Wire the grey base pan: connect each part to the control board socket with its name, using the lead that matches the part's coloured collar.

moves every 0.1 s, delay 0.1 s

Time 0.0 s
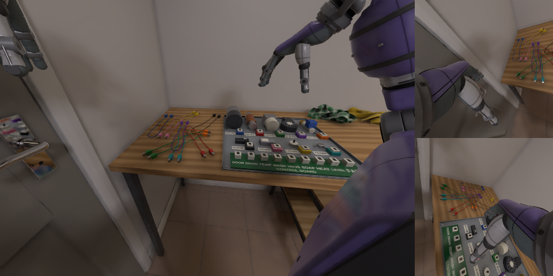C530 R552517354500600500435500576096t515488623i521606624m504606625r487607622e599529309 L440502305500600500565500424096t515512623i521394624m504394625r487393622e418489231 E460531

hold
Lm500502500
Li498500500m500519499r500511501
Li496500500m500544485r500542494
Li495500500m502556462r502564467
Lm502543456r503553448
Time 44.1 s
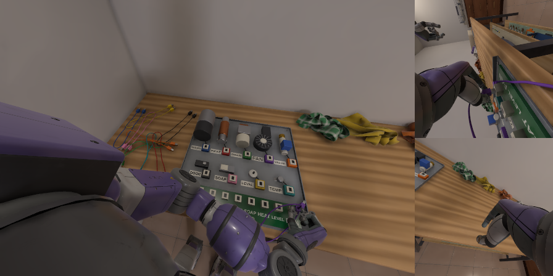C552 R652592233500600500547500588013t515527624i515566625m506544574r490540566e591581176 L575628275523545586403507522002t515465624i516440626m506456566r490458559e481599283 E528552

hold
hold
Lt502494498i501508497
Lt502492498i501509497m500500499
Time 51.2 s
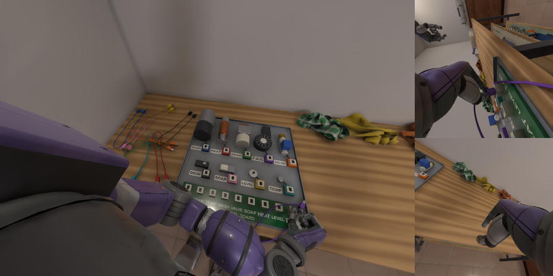C552 R652592233500600500547500588013t515527624i515566625m506544574r490540566e591581176 L575628275525544586403508524000t513460623i516443626m507455565r490458557e476603277 E528552

Lt502501501i501505499m500500503r500501503
Lm500500503r500501503
L498504502i501504499
L501497502t502504500i500500499m500500502r500500502
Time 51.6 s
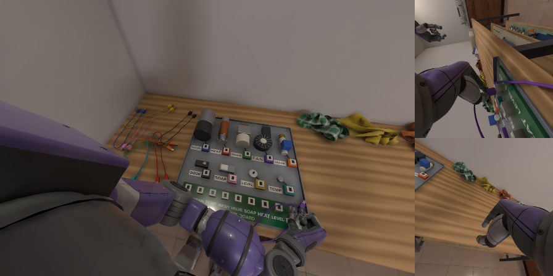C552 R652592233500600500547500588013t515527624i515566625m506544574r490540566e591581176 L575628275524544586403508524000t513461624i516443627m507456569r490459562e476603277 E528552

L503493502t502509500i500494499m500500504r500500503
L503493502t501511500i499491499m500501504r500500504
L501494499
L499494495m500500502e503499500
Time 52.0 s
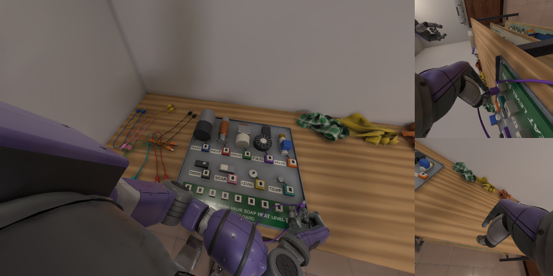C552 R652591233500600500547500588013t515527624i515566625m506544574r490540566e591581176 L576626275523545586403506523008t515470624i515437625m507457573r490460565e476602277 E528552

L497489490e503499498
L496482483e503500493
R499497501500499500500 L495473482e504501492
R497489501499497501500 L496462492e506499498
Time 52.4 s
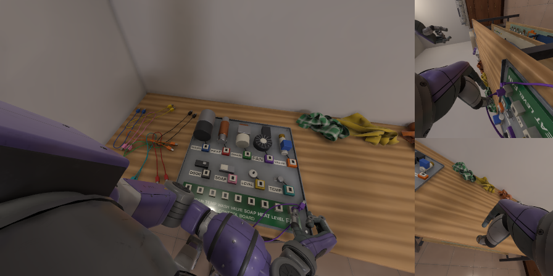C552 R652592234500600500547500588013t515527624i515566625m506544574r490540566e591581176 L575620270524545586403506523012t515472624i515434625m507457575r490459566e477602276 E528552

R495481503498494501500 L497456509e506496508
R490479505497491501500 L498456528e504493519
R485482507497490501500 L497462543e500490529
R482485509498490501500 L497468553e495488535
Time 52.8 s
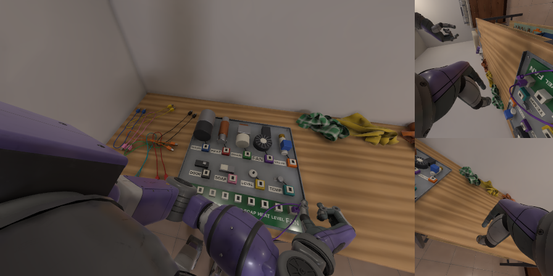C552 R649584235499600497538503592013t515527624i515566625m506544574r490540566e594577176 L573602276524545586403506523012t515472624i515434625m507457575r490459566e479601279 E528552

R480488510498489501500 L498474558e491485537
R479492510498489502500e506489494 L498480561e487484537
R479494510498489502500e505487491 L498484563e485482536
R478497510498490502500e503492495 L498488562e484482534
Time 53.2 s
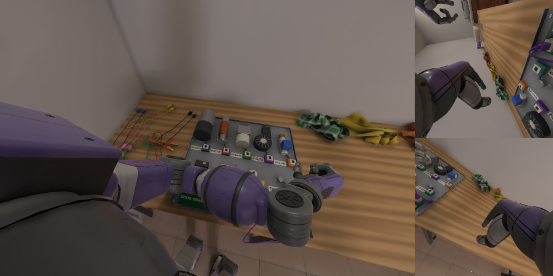C552 R640579239498600494524506597013t515527624i515566625m506544574r490540566e597573176 L572592300524545586403506523012t515473624i515434625m507457575r490459566e476595294 E528552

R476498510499490501500e502497500 L498491563e483480531
R475500511499489502500e501498499 L499493564e483479529
R474500512499489502500e502492494 L499494564e484478527
R473503513499489502500e502491493 L499496563
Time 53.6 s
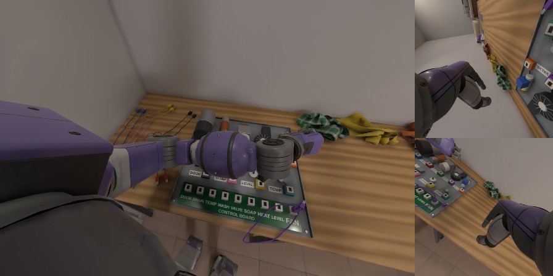C552 R630579243497600492508509599013t515527624i515566625m506544574r490540566e598571174 L572588327523545586403506523012t515473624i515434625m507456575r490459566e469587307 E528552

R471504513500488502500e501496497 L498497561
R467507514500487502500 L498497561
R462510517500485502500 L499499560
R454515521501482503500 L499499556
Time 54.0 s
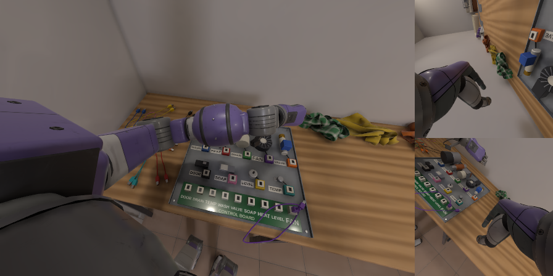C552 R617581249497599490490510599013t515527624i515566625m506544574r490540566e599569173 L571587353523545586403506523012t515473624i515434625m507456575r490459566e464578317 E528552

R451521522502481503500 L499501542
R448527522502481503500 L499500523
R449531522503481503500
R453535521504482504500
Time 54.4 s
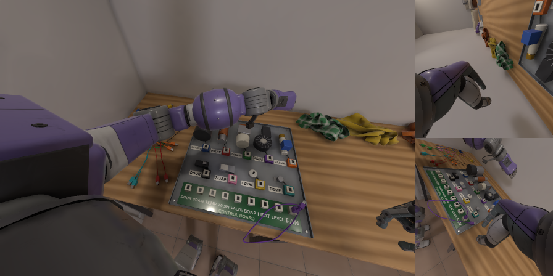C552 R596590258496599491463507593013t515527624i515566625m506544574r490540566e599571175 L571587368523545586403506523012t515473624i515434625m507456575r490459566e464572321 E528552

R458540519504485504500 L501501499
R462547517503487503500
R468550514503490502500e481526508
R478547510e479523504
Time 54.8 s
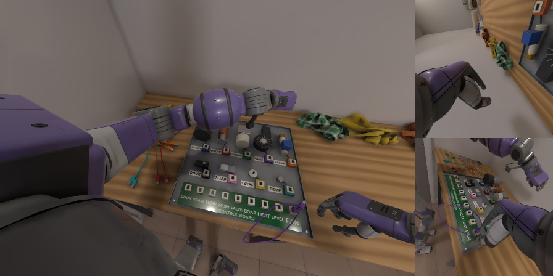C552 R579608266493600493444502583013t515527624i515566625m506544574r490540566e596578179 L571587368523545586403506523012t515473624i515434625m507456575r490459566e464572321 E528552

R487540505501498500500e482517500
R495531502
R498522501
R500510501
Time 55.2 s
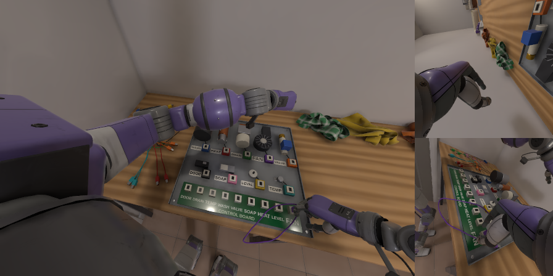C552 R574623268493600494441500581013t515527624i515566625m506544574r490540566e589585181 L571587367523545586403506523012t515473624i515434625m507457575r490459566e464572321 E528552

hold
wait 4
L499501500
hold
hold
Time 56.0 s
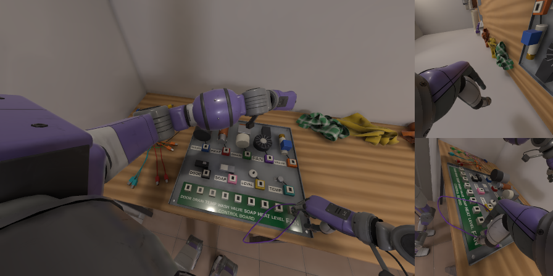C552 R574625268493600495442500581013t515527624i515566625m506544574r490540566e588586180 L571587367523545586403506523012t515473624i515434625m507457575r490459566e464572321 E528552

hold
R501513500i500501500
R502524499t500504499i500497499m500500499r500500499
R501526499t500501500i500499500m500500501r501500500
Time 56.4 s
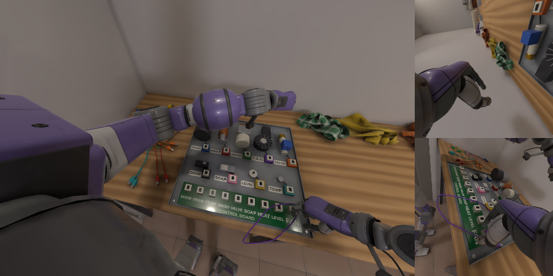C552 R574628268493600495441500581013t515527624i515566625m506544574r490540566e588586180 L571587367523545586403506523012t515473624i515434625m507456575r490459566e464572321 E528552

R500519500t500502500i500499500m499500500
R500513500500501500500t501505499i501496499m500500498r500500498
R500510500t500500501i500500501m499500500r499500500
R499507499t500502501i500498501m500500501
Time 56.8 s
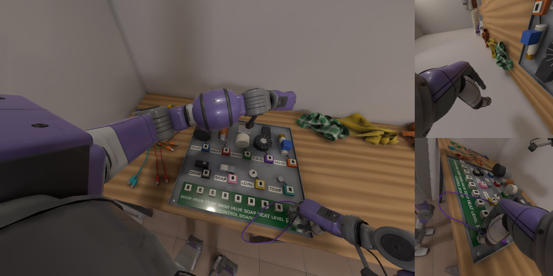C552 R575635268493600496442499582007t515531623i516563624m506544573r491540565e585588180 L571587368523545586403506523012t515473624i515434625m507457575r490459566e464572321 E528552

Rt499501501
Rt500504500i500495500r500500501
Rt500505500i500494500
Rt500505500i500494500
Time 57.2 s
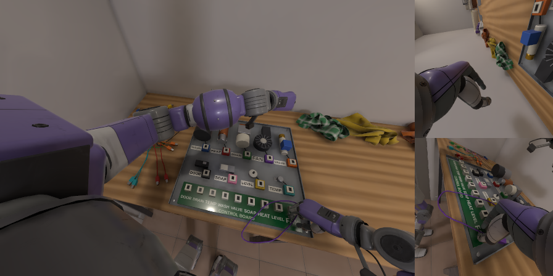C552 R575635269493600497442498582004t515533624i516561626m506543573r490540565e585588180 L571587368523545586403506523012t515473624i515434625m507457575r490459566e464572321 E528552

Rt500504500i500494500
Rt500505500i501494500
Rt500504500i501494500
Rt500505500i501494499
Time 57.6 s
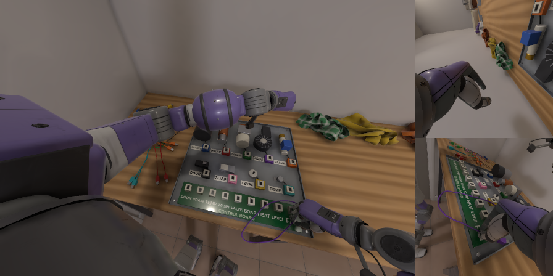C552 R575635269493600497442498582000t515538625i516554626m506543573r490540565e585588180 L571587368523545586403506523012t515473624i515434625m507456575r490459566e464572321 E528552

R499505498t500505500i501494498
R499500498t500506500
R500493498t500507499i500496499
R505479499i500496499 L500499500
